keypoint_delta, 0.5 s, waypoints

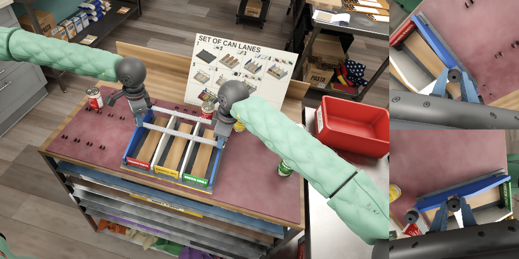R 139 645 515, 0 100 0, -36 0 -93, 24. L -156 644 597, 0 100 0, -40 0 91, 25. Camera 756, 5 75 66, 100 -7 0

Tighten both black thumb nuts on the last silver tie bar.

R500500500524499463477499537 L500500500543499490458499511
